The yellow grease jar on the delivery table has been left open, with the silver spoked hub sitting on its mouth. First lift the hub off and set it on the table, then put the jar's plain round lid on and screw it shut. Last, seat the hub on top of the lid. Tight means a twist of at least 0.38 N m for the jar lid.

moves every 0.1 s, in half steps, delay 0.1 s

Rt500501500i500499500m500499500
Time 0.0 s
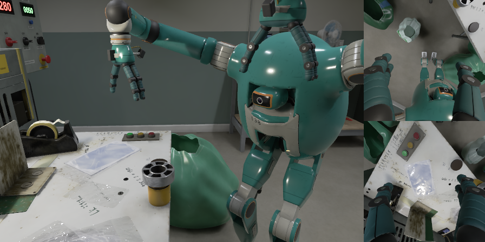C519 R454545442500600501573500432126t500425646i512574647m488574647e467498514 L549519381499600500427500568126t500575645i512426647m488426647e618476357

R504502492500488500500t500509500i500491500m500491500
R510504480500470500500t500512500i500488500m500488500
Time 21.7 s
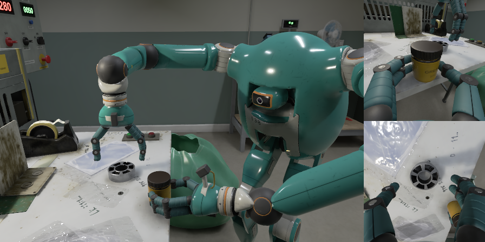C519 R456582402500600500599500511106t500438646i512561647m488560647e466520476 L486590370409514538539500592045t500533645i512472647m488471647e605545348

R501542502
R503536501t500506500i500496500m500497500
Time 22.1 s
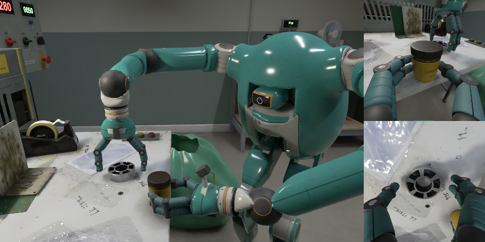C519 R457591402500600500599500511104t500439646i512560647m488560647e466524476 L486590370409514538539500592045t500533645i512472647m488471647e605545348

R500506500i500489500m500490500
Ri500489500m500489500
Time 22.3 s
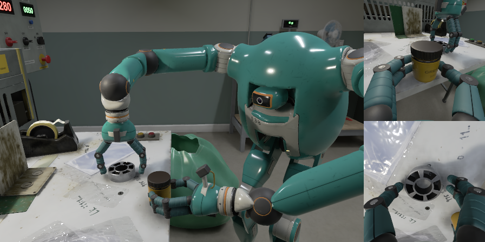C519 R457592402500600500599500511086t500449646i512552647m488553647e466525476 L486590370409514538539500592045t500533645i512472647m488471647e605545348

Rt500503500i500488500m500489500
Rt500505500i500488500m500489500
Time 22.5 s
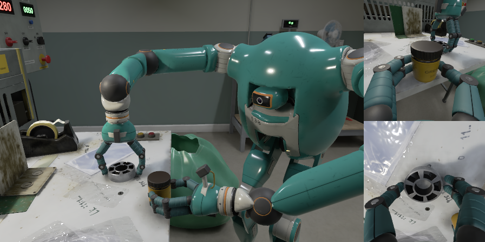C519 R457593402500600500599500511078t500451646i512546647m488547647e466525476 L486590370409514538539500592045t500533645i512472647m488471647e605545348

Rt500508500i500495500m500495500
Rt500498500i500500499m500500499
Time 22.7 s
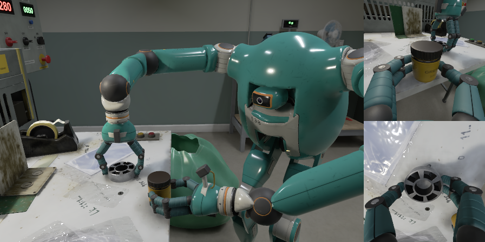C519 R457593402500600500599500511071t500453646i512540647m488541647e466525476 L486590370409514538539500592045t500533645i512472647m488471647e605545348

Rt500509500i500493499m500493499
Rt500520497i500483497m500484497
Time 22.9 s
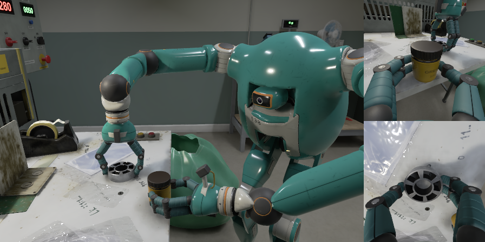C519 R457593402500600500599500511070t500453646i512540647m488541647e466525476 L486590370409514538539500592045t500533645i512472647m488471647e605545348

Rt500528495i500478496m500479496
hold
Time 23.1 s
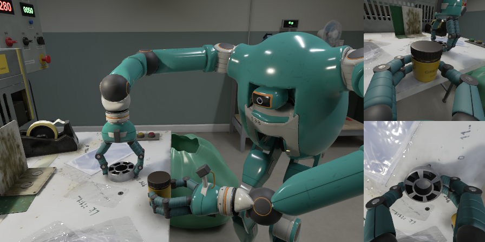C519 R457593402500600500599500511068t500454646i512539646m488539646e466525476 L486590370409514538539500592045t500533645i512472647m488471647e605546348

Rt500529494i500475495m500476495
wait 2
R500484500
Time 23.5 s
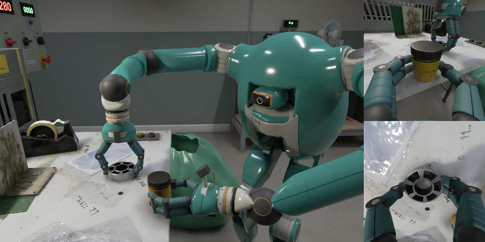C519 R457593402500600500599500511066t500455645i512539646m488539646e466525476 L486590370409514538539500592045t500533645i512472647m488471647e605545348

R500466500
R502446499
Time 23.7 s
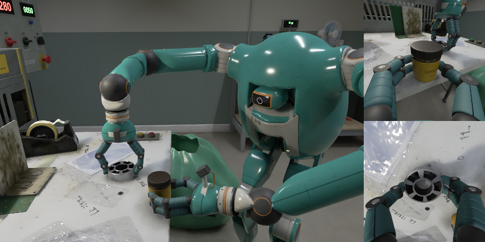C519 R457591402500600500599500511066t500455645i512539646m488539646e466525476 L486590370409514538539500592045t500533645i512472647m488471647e605546348

R505432496
R519424481
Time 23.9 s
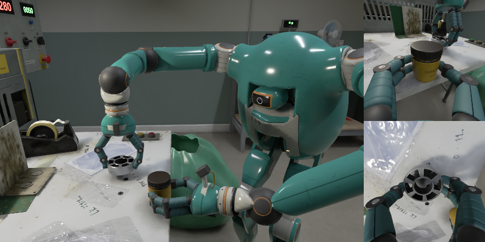C519 R457586402500600500599500511066t500455645i512539646m488537646e466522476 L486590370409514538539500592045t500533645i512472647m488471647e605546348

R539426464
R559450442
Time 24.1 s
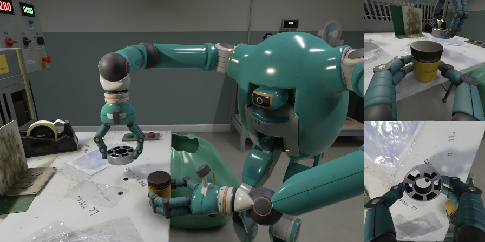C519 R459577400500600499599500511066t500455645i512539646m488537646e467518475 L486590370409514538539500592045t500533645i512472647m488471647e605546348

R571478428
R576496424
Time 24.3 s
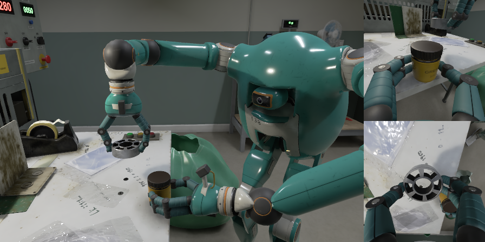C519 R465571394500600499599500511066t500455645i512539646m488537646e469516469 L486590370409514538539500592045t500533645i512472647m488471647e605546348

R574500425
R566504434
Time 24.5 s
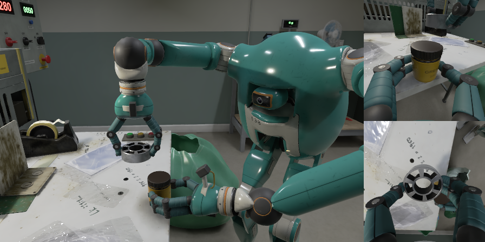C519 R473571386500600500599500511066t500455645i512539646m488537646e474516461 L486590370409514538539500592045t500533645i512472647m488471647e605546348

R557508443
R540518461
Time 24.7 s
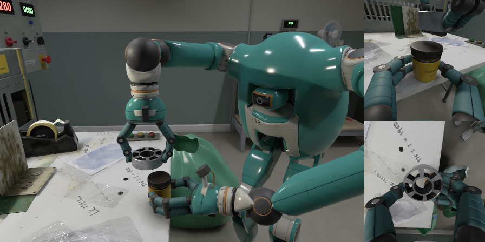C519 R481571379500600500599500511066t500455645i512539646m488537646e479516453 L486590370409514538539500592045t500533645i512472647m488471647e605546348

R522524478
R508520491
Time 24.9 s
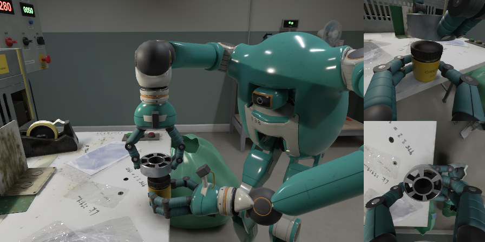C519 R486573374500600500599500511066t500455645i512539646m488537646e483517449 L486590370409514538539500592045t500533645i512472647m488471647e605545348

R501510497
R500504500m500478496
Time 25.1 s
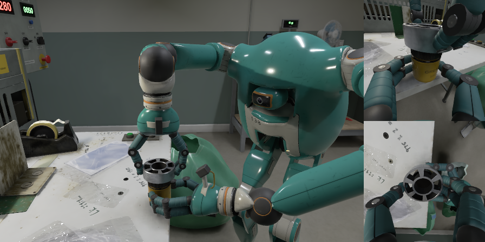C519 R487575373500600500599500511066t500455645i512539646m488537646e484518447 L486590370409514538539500592045t500533645i512472647m488471647e605545348

hold
hold
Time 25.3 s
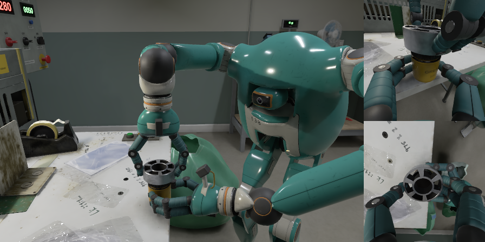C519 R487576373500600500599500511066t500455645i512539646m488537646e484518447 L486590370409514538539500592045t500533645i512472647m488471647e605545348

R501500497
hold
hold
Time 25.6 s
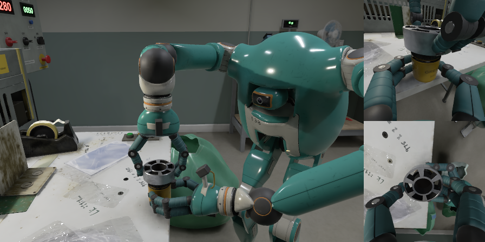C519 R487576373500600500599500511066t500455645i512539646m488537646e484518447 L486590370409514538539500592045t500533645i512472647m488471647e605545348

R499500498t500522497i500481497m500484498 Lt500480495i500517495m500518495
R499500498500498500500t500507500i500493500m500494500 Lt500493499i500506499m500506499
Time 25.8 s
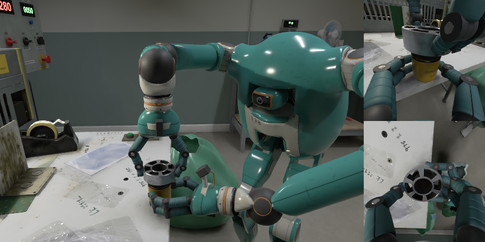C519 R487576372500600500599500511066t500455645i512539646m488537646e484518447 L486590370409514538539500592045t500533645i512472647m488471647e605545348

Rt500499500i500501500m500501500 Lt500501500i500499500m500499500
R500500500500498500500t500498500i500502500m500502500 Lt500502500i500498500m500498500
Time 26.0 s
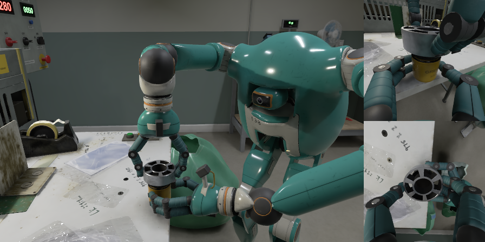C519 R487576372500600500599500512067t500454645i512539647m488538647e484518447 L486590370409514538539500592047t500535645i512471647m488471647e605545348

R500498500t500497500i500503500m500503500 Lt500502500i500497500m500497500
R500488500500502500500t500497500i500504500m500504500 Lt500503500i500496500m500496500
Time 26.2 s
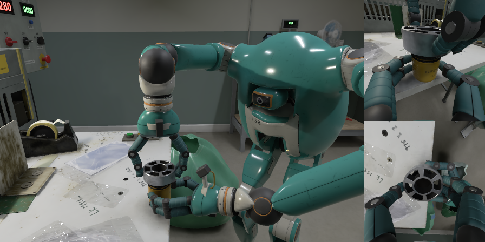C519 R487576372500600500599500513071t500453645i512541647m488540647e484518447 L486590370409514538539500592050t500536645i512469647m488469647e605545348

R501474502t500489500i500513500m500514500 Lt500512500i500486500m500487500
R501456504t500486500i500518500m500519500 L507500496t500519500i500479500m500480500
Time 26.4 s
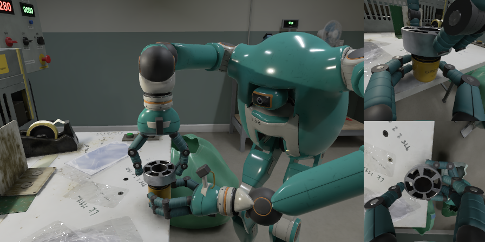C519 R487574372500600500599500512075t500450645i512544647m488542647e484518447 L486590370409514538539500592054t500538645i512467647m488467647e605545348

R505440509t500490500 L516498492t500514500m500483500
R515432527e487454523 L537494484
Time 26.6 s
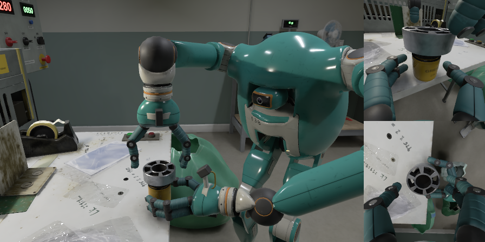C519 R487568373500600500599500512098t500441646i512556647m488555647e484516447 L487590369409514538539500592080t500551646i512453647m488454647e605545348

R521432544e477454537 L554490478
R522442547e476470535 L566484472
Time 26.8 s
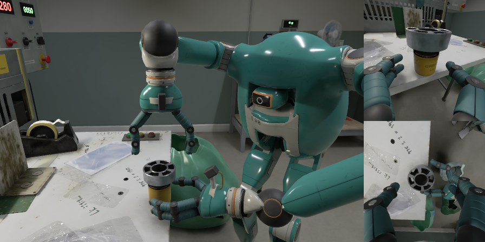C519 R489561376500600500599500512103t500439646i512560647m488559647e483511449 L492589367409514538539500592089t500554645i512448647m488448647e608544347

R520460540e481480532 L573480472
R513474527 L566474472
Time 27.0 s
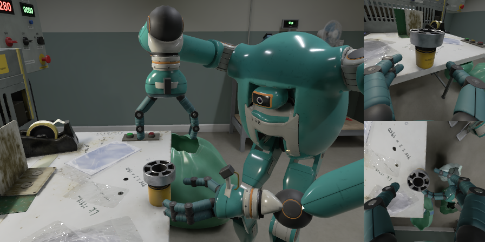C519 R491555381500600499599500512104t500439646i512560647m488560647e480507454 L500587364409514538538500592089t500554645i512448647m488448647e615542345

R508484516 L553474476
R504494507 L535480484
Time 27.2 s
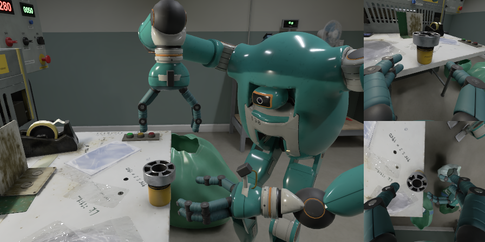C519 R493552384500600500599501512104t500439646i512560647m488560647e479505457 L507584361409514538538500592089t500554645i512447647m488448647e622538343

R501498502 L520488491
L509494497
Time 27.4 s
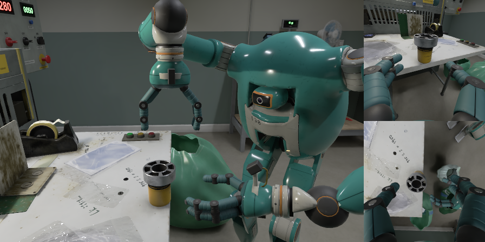C519 R493552385500600500599500512104t500439646i512560647m488560647e478505457 L510582360409514538539500592089t500554645i512447647m488448647e626535342

hold
hold
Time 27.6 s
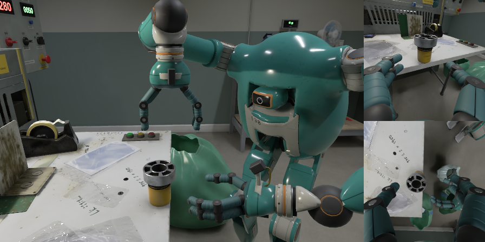C519 R493552385500600500599500512104t500439646i512560647m488560647e478505457 L511582360409514538539500592089t500554645i512447647m488448647e627534342

hold
hold
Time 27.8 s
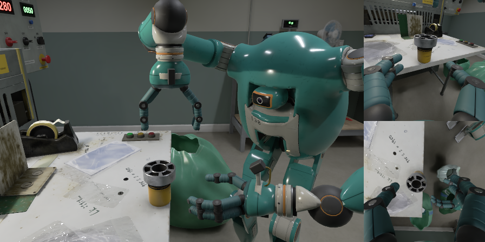C519 R493552385500600500599500512104t500439646i512560647m488560647e478505457 L511582360409514538539500592089t500554645i512447647m488448647e627534342

hold
hold
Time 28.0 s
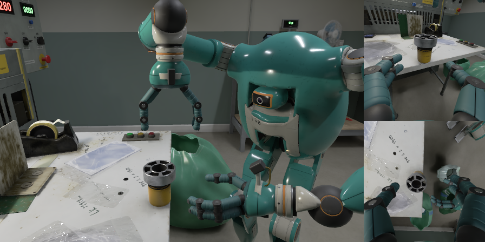C519 R493552385500600500599500512104t500439646i512560647m488560647e478505457 L511582360409514538539500592089t500554645i512447647m488448647e627534342

hold
hold
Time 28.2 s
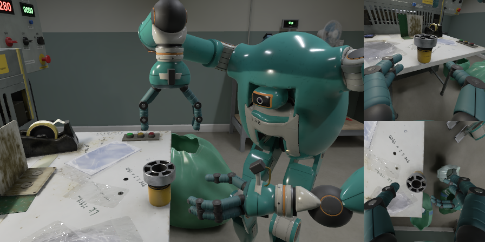C519 R493552385500600500599500512104t500439646i512560647m488560647e478505457 L511582360409514538539500592089t500554645i512447647m488448647e627534342

done
